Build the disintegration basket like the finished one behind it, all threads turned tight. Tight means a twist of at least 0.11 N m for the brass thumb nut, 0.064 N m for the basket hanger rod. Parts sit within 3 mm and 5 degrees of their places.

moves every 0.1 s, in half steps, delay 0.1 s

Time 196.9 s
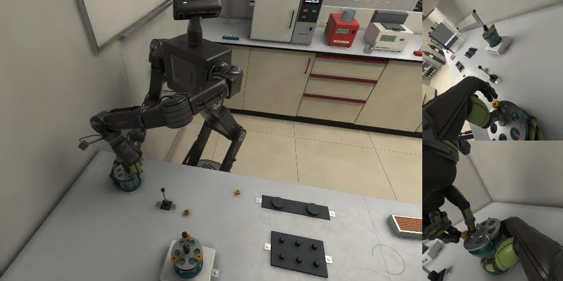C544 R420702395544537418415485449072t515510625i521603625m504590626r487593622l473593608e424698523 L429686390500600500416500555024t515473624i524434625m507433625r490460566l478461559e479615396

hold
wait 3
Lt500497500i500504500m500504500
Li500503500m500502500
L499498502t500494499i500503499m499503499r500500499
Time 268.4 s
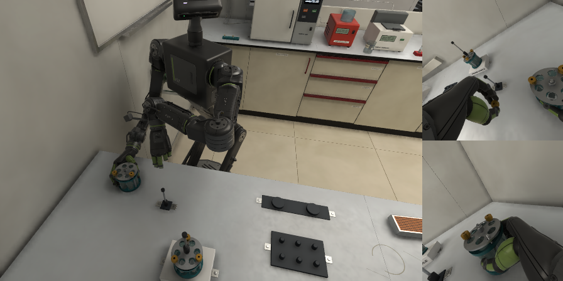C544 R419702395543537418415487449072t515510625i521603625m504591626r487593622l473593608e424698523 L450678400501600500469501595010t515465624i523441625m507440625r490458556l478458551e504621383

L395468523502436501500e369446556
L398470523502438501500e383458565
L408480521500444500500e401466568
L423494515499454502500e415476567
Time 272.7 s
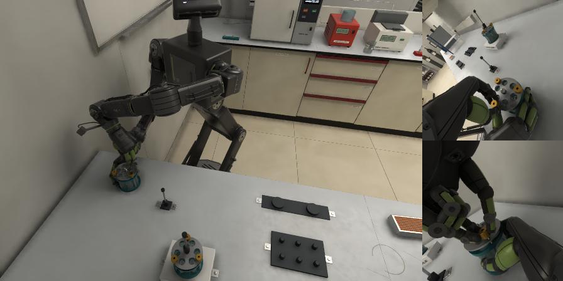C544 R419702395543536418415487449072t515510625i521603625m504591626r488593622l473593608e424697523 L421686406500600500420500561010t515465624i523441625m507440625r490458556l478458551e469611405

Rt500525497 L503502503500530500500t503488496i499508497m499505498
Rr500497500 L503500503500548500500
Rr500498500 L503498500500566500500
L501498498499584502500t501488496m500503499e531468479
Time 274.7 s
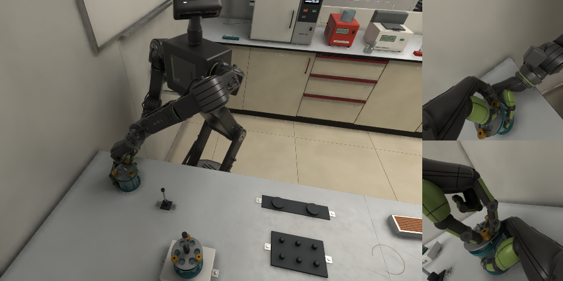C544 R419702395544537418415487449072t515510625i520604625m504591626r487593622l473593608e424697523 L421686406501600500598499480010t516467624i524442625m505442625r490457556l478458551e507599386

L500498503500552500500
L500498503500558500500
Rr500496501 L499498504500562500500
L500498506500578500500e466560502
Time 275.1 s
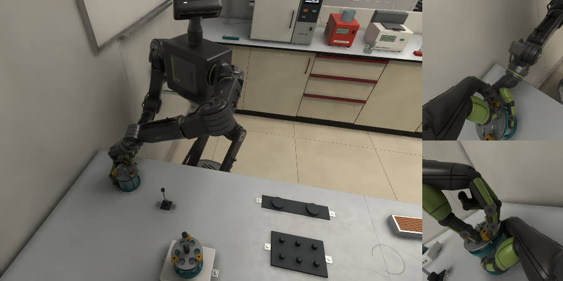C544 R419702395544537418415487449072t515510625i520604625m504591626r487593622l473593608e424697523 L421686406500600499583499444010t516466624i524441625m505442625r490457556l478458551e510615382

Rr500497500 L500498506501596498500
Rr500498500 L500500506501604498500t499487496i498507498e412536525
L502500507501606498500
Rm500491499r501497500 L502498507500606500500
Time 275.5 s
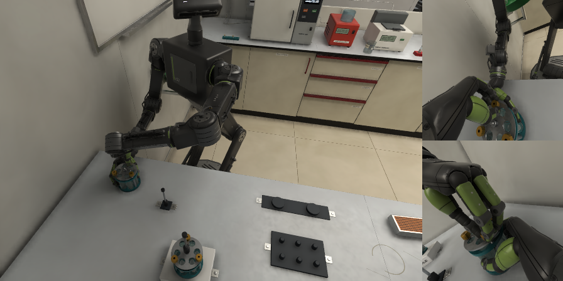C544 R419702395544536418415487449072t515510625i521603625m504591626r487593622l473593608e424698523 L421686405500600500527500404010t516466624i524441625m505442625r490457556l478458551e494624387

L502498507500606497500e399508555
L502500507500608497500
L503498508500608497500
L505498507498606499500e430494556
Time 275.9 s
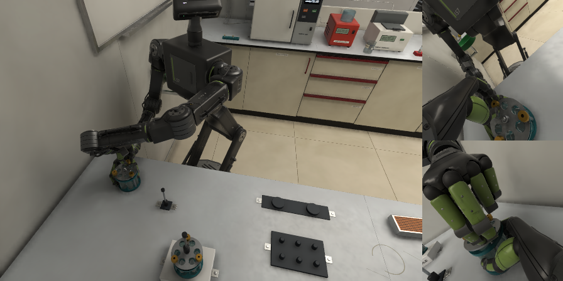C544 R419702395544537418415487449072t515510625i521603625m504591626r488593622l473593608e424698523 L421686405499600500449500414010t515466624i524441625m505441625r490457556l478458551e475625398

L505500507498604499500e444484549
L503498505497592497500
L503498505498578496500
Rr500497501 L505500504500560497500
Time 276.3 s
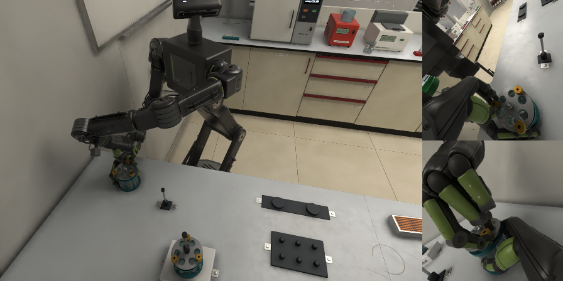C544 R419702395543536418415487449072t515510625i521603625m504591626r488593622l473593608e425697523 L421686406499600500405499468010t515466624i524441625m505441625r490457556l478458551e467622406

L505498504498540499500
L505498504498520499500
Rr500498500
hold
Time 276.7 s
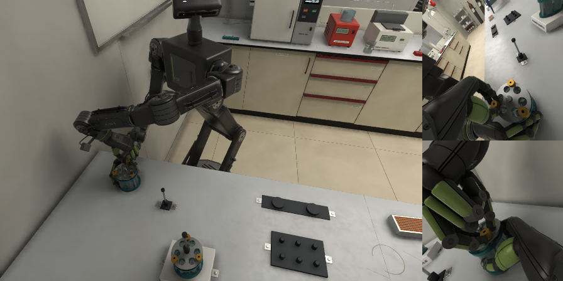C544 R419702395543537418415487449072t515510625i521603625m504591626r488594623l473593608e425697523 L421686406500600500400500493010t515466624i524441625m505441625r490457556l478458551e467621406

Lt499488496m501502499
Rm499491499
Rr500497500
Rt501525497 Lt499491497i499505498
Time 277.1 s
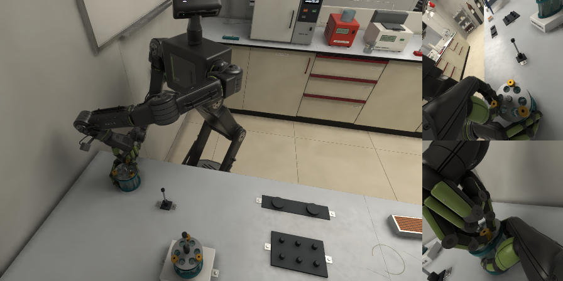C544 R419702395543537418415487449072t515510625i521603625m504591626r487594622l473593608e425697523 L421686406500600500400500493010t515466624i524441625m506441625r490457556l478458551e467621406

L503496503498494499500t500498500i500501500m500501500
L503494503498482499500t500501500i500499500m500499500
Rt500525497 L503492503500464500500t500503500i500496500m500497500
L503492503500444500500t500505500i500494500m500495500r500500501
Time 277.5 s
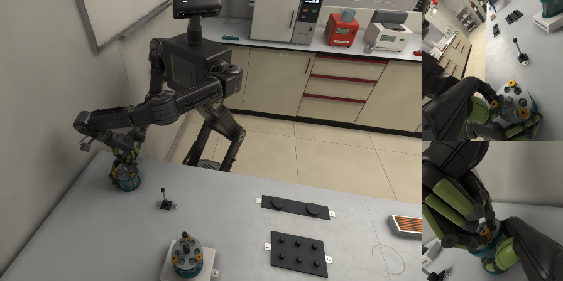C544 R419702395543537418415487449072t515510625i521603625m504591626r487593622l473593608e425697523 L421686406500600500401500483013t514468624i524440625m506440625r490457556l478458551e467622406

L503494503500418500500t501506500i500493500m500494500r500501502l500501501e516508485
L503494503500398500500t501504500i500495500r500502506l501502505
L503492500502390501500i500498500r500501504l500502504
L503492500502388501500r500502506l501501506e572506441
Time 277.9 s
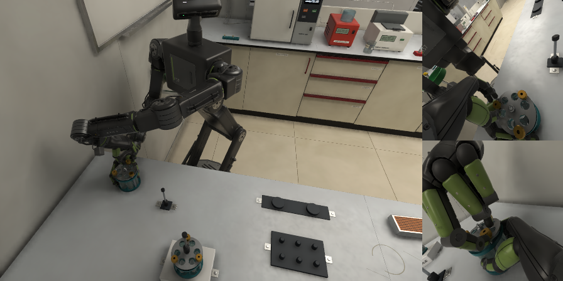C544 R419702395543536418415487449072t515510625i521603625m504591626r487593622l473593608e424697523 L421685406500600499432500427025t515473624i524433625m506434625r490459559l478460554e474624399

L503496500500386500500r500501505e589496440
L502496501500386500500l501500504
L500494500500386503500e604486447
L502500501502388501500r500500501
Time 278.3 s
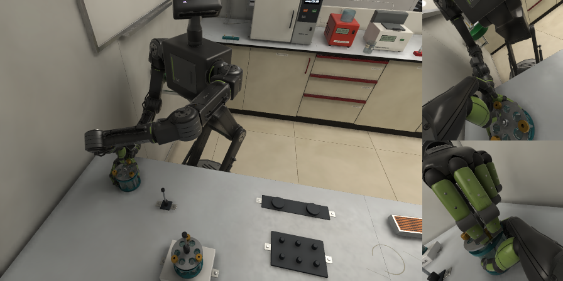C544 R419702395543537418415487449072t515510625i521603625m504591626r487593622l473593608e424697523 L421684406501600499511499401025t515473624i524433625m506433625r490460565l479461559e495622387

L500496503502394501500e589474471
L500494503500400503500
L500496503500418503500e546450492
L502498504500436503500
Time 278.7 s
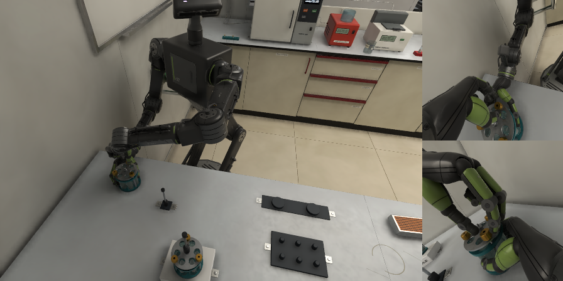C544 R419702395543537418415487449072t515510625i521603625m504591626r487593622l473593608e424697523 L421684406501600500578499437025t515473624i524433625m506433625r490460566l479461559e510614382

L500496503499444502500e501430511
L497496503500446500500
L499498504500450500500e466408534
L500498503500458500500
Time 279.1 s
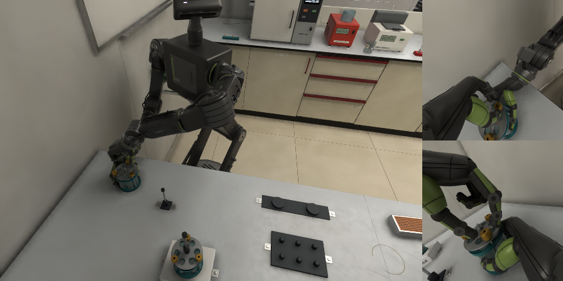C544 R419702395543537418415487449072t515510625i521603625m504591626r487593622l473593608e424697523 L421684406500600500597500475025t515473624i524433625m506433625r490460566l479461559e507596387

L503498503500464500500e476454524
L502498504501464498500e497502500
L502498501500462500500e512532484
L500498500500462500500e516544479
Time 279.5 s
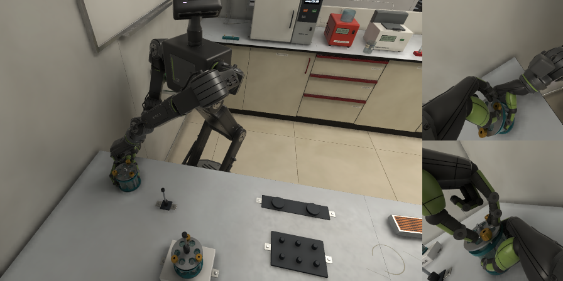C544 R419702395543536418415487449072t515510625i521603625m504591626r487593622l473593608e424697523 L421684406501600500600499503025t515473624i524433625m506433625r490460566l479461559e506593388

L500498500502454501500e510554479
L502498501500432500500
L502496501500412500500
L499498504500398500500
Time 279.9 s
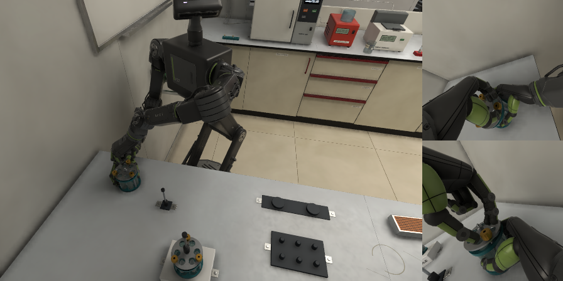C544 R419702395543537418415487449072t515510625i521603625m504591626r487593622l473593608e424697523 L421684405501600501589499545025t515473624i524433625m506433625r490460566l479461559e504602386

L499500504500390500500e413510530
L500502503500386500500
L502502504498390499500e414514542
L503504505500404497500
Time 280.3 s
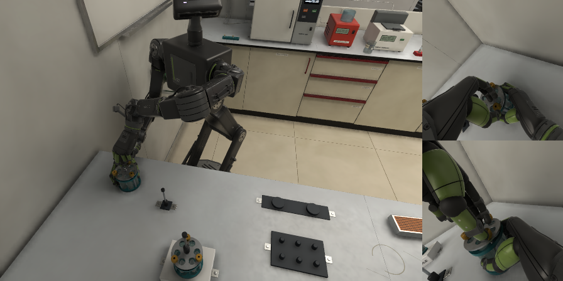C544 R419702395543536418415487449072t515510625i521603625m504591626r487593622l473593608e424697523 L421684405499600501528500596025t515473624i524433625m506433625r490460566l479461559e486605393

L503502505500424497500
L503504503501446498500
L503506503500466500500
L503504503500484500500
